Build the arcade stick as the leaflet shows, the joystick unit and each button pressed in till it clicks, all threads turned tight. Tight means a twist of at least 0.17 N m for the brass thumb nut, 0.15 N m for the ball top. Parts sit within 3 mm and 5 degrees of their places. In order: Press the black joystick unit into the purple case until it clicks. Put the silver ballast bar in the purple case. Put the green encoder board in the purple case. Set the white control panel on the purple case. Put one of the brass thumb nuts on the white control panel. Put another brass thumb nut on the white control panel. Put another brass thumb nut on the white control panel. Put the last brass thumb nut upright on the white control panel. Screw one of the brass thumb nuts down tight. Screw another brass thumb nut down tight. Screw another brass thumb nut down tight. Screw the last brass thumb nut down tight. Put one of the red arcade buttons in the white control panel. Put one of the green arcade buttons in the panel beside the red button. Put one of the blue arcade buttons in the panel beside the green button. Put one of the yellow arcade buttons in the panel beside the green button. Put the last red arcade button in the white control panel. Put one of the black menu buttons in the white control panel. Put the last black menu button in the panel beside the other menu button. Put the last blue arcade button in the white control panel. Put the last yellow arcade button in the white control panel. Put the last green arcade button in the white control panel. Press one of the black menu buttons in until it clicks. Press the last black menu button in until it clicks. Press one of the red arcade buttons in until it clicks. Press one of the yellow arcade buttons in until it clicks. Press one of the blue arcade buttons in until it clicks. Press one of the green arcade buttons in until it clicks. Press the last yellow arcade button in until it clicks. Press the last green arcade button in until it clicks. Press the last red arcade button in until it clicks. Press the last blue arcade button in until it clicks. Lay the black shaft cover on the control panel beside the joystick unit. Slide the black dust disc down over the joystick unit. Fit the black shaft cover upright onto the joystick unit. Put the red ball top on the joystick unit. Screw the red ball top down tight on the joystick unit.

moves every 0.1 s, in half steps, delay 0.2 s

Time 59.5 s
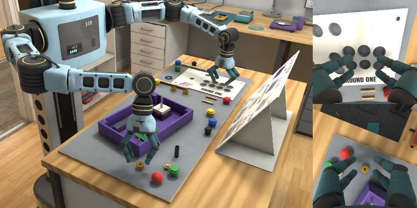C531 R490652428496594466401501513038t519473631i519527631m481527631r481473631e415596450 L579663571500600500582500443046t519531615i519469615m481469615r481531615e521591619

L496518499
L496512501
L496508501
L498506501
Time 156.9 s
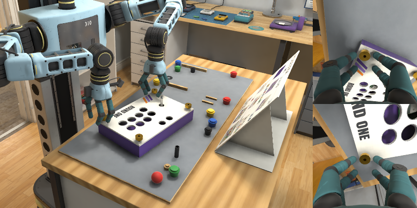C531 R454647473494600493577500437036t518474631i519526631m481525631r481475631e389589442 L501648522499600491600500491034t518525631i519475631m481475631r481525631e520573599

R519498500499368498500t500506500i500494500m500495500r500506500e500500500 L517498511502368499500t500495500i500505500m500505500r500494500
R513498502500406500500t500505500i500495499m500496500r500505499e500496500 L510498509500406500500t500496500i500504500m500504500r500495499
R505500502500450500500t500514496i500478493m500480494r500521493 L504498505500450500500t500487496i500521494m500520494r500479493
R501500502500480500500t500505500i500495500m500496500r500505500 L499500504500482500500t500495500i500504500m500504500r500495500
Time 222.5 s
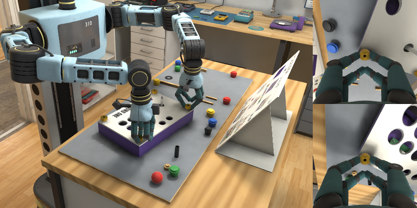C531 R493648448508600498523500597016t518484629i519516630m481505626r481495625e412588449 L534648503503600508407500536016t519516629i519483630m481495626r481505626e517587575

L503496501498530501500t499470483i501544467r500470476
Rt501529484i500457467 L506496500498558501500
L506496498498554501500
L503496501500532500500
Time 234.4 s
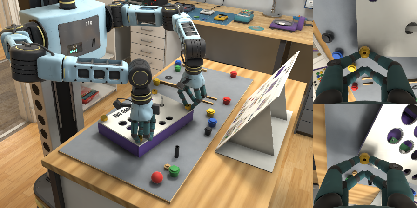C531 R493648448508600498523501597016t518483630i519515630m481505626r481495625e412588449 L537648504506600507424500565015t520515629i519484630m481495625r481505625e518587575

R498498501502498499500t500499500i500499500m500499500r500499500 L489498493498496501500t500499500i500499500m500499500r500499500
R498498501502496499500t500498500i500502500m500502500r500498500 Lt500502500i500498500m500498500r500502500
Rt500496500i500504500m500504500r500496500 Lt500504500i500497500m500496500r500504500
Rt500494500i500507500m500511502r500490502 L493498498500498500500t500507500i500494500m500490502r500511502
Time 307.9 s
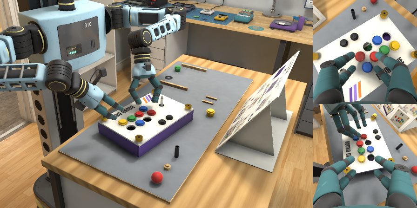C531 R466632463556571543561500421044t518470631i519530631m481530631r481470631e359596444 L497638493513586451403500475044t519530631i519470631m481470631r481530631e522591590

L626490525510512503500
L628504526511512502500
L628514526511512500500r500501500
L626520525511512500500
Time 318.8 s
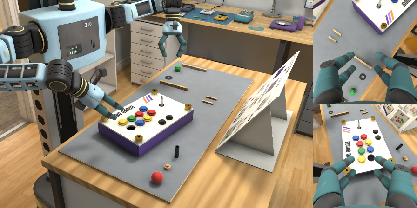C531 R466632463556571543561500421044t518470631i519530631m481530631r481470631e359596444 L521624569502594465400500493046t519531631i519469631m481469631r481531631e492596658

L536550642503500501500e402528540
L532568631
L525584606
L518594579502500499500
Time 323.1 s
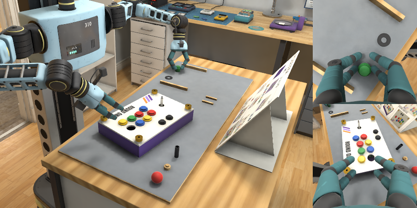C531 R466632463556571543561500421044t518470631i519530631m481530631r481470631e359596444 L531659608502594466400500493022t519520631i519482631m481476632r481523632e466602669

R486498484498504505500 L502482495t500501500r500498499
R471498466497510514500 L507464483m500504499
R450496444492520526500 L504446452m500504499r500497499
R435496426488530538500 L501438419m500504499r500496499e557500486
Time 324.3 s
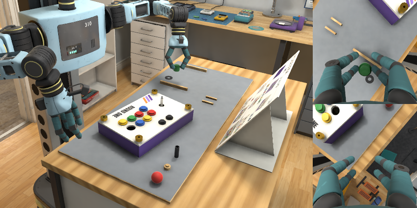C531 R440631430522597504514501401044t518470631i519530631m481530631r481470631e354593446 L524638561502594467400500493027t519522631i519479631m481478632r481523631e501595652

R495500498 L447476347r500494499e586464361
L447478347m500506499e570460352
L445480346r500493499
L443482346
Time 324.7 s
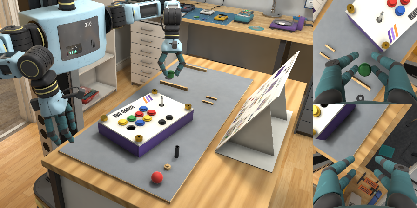C531 R438632428520598502512500401044t518470631i519530631m481530631r481470631e354593446 L516634533502594467400500493027t519522631i519479631m481477631r481523631e518589627

L441486347
R499498503 L441490349m500507498r500493498
L438494350e482480343
L436496351r500493498
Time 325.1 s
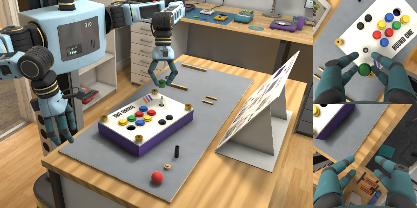C531 R438632428520598502512500401044t518470631i519530631m481530631r481470631e354593446 L505631505502594467400500493027t519522631i519479631m481477631r481522631e522584597

L432502352m500508498
L432510357
L431520372r500492498
L434530394
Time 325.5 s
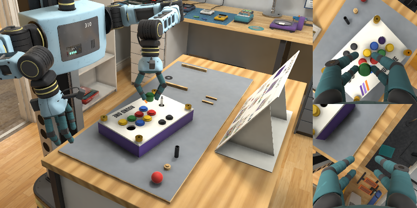C531 R438632428520598502512500401044t518470631i519530631m481530631r481470631e354593446 L493632478502595468400500493027t519522631i519479631m481477631r481522631e514582570

L445536429
L457538462m500509498
L476526485
L491514499
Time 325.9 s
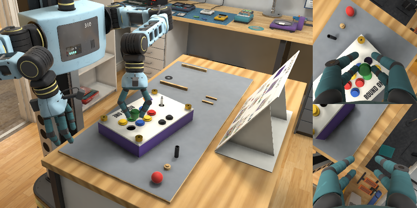C531 R438632428520598502512500401044t518470631i519530631m481530631r481470631e354593446 L483638462502594467400500493027t519522631i519479631m481477631r481522631e504585555

L499504503
hold
Lm500509497r500491497
Lm500510497
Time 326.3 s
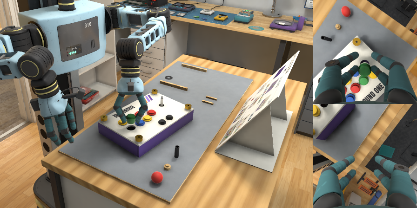C531 R438632428520598502512500401044t518470631i519530631m481530631r481470631e354593446 L481640462503594466400500493027t519522631i519479631m481478631r481522631e503586554

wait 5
L501500504m500510497r500490497
L502500506
hold
L499498504
Lm500511497
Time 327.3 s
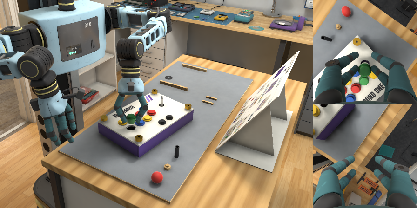C531 R438632428520598502512500401044t518470631i519530631m481530631r481470631e354593446 L482640462503594466400500493027t519522631i519479631m481478631r481522631e504586554

hold
Lr500489497
L499504503
L498514501502500499500
L497524499
L497524499
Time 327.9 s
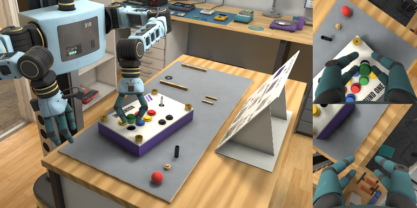C531 R438632428520598502512500401044t518470631i519530631m481530631r481470631e354593446 L481641462503594466400500493027t519522631i519479631m481478631r481522631e504587554

L498520501
L499518503
L499516504
L499512504m500512497r500488497
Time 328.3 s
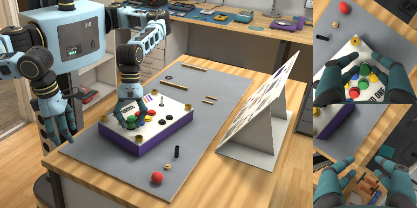C531 R438632428520598502512500401044t518470631i519530631m481530631r481470631e354593446 L481645462503594467400501493027t519522631i519479631m481478631r481522631e503589553

L501508504t500508500i500491500m500502498r500498498
Lm500501498r500499499
L499502503t500507500m500500498r500501499
Lm500499499r500501499
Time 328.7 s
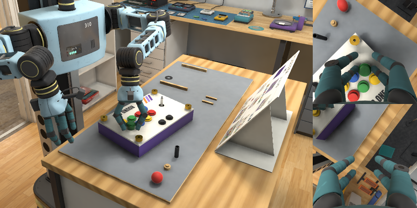C531 R438632428520598502512500401044t518470631i519530631m481530631r481470631e354593446 L481647462503594467400501493037t519527631i519473631m481477631r481523631e503590553

L499500503m500498500r500502499
Lm500497500r500503500
Lm500496501r500505501
Lm500495501r500505501
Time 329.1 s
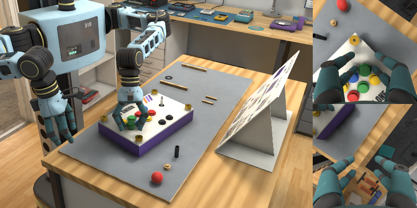C531 R438632428520598502512500401044t518470631i519530631m481530631r481470631e354593446 L481647462503594467400501493044t519530631i519470631m481475630r481525630e503590553

hold
hold
hold
L499486504
L499476504
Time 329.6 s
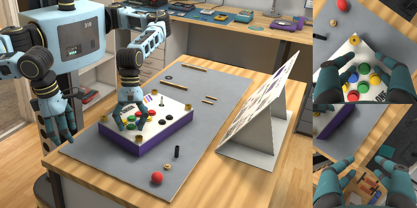C531 R438632428520598502512500401044t518470631i519530631m481530631r481470631e354593446 L481647462503594467400501493044t519530631i519470631m481471631r481530631e503590553

L499470504
L501474502
L501484502
hold
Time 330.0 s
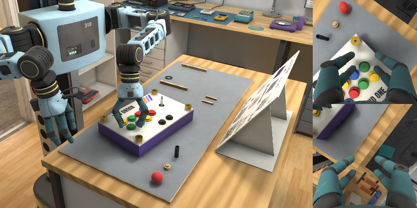C531 R438632428520598502512500401044t518470631i519530631m481530631r481470631e354593446 L481643462503594467400501493044t519530631i519470631m481471631r481530631e503588553

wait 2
Lt500497501i500501501m500500501r500499501
Lt500483503i500505503m500505504r500495504
Lt500463501i500512507m500512508r500488508
Lt500448492i500517507m500517508r500484508
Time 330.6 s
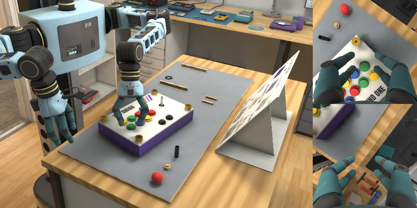C531 R438632428520598502512500401044t518470631i519530631m481530631r481470631e354593446 L481642462503594467400501493039t519526632i519471632m481471632r481529632e503587553

Lt500450484i500516505r500486505
hold
Lt500477485i500513500
Lt499487491i500510500m500502499
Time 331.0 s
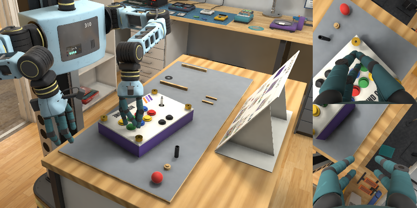C531 R438632428520598502512500401044t518470631i519530631m481530631r481470631e354593446 L481642462503594467400501493000t519482630i519472641m481486640r481515640e503587553

Lt496495495i500518495m500504495r500495495
Lt489508500i500518484m500501484r500498484
Lt485517502i500516470m500499471r500500471
Lt488514501i500511471m500497473r500503473
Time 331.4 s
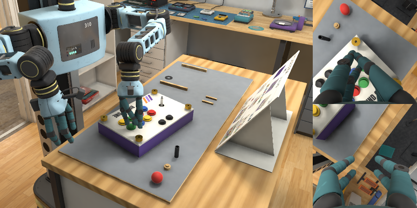C531 R438632428520598502512500401044t518470631i519530631m481530631r481470631e354593446 L481642462503594467400501493000t515484630i519474639m481491636r481509636e503587553

Lt494511501i500507475
Lt496507500i500503486m500497491r500503491
Lt497503500i500499494m500497497r500503497
Lt498502501i500499497m500498497r500502497
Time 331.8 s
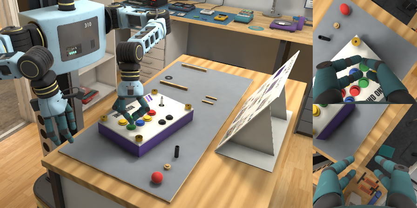C531 R438632428520598502512500401044t518470631i519530631m481530631r481470631e354593446 L481642462503594467400501493000t503498631i519487610m481488610r481511610e503587553

L509496507500504500500i500499498m500500496r500501497
L525490516503512501500t499499500r500500497
L551484529504530501500t499500500
L576480541506552500500t500499500i500501499
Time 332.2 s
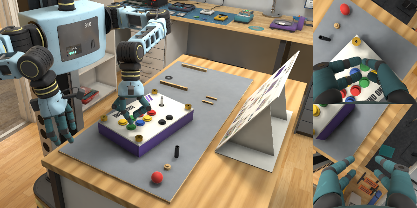C531 R438632428520598502512500401044t518470631i519530631m481530631r481470631e354593446 L483642462502594467400501496000t502500632i519486607m481487606r481513607e504587554

L594478549506570498500
L602478553504578499500
L592486548503570501500
L572498540501550502500
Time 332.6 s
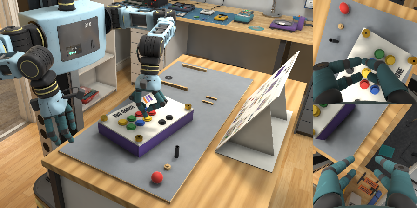C531 R438632428520598502512500401044t518470631i519530631m481530631r481470631e354593446 L498638470491596472406501533000t502500632i519487606m481488605r481513606e511589562

L546506526500530500500
L522506515500514500500
hold
hold
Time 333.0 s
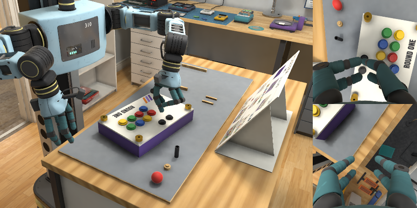C531 R438632428520598502512500401044t518470631i519530631m481530631r481470631e354593446 L508638475484595475416500555000t502499632i519487606m481488605r481513606e513591566

hold
hold
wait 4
L499526503
L499550503
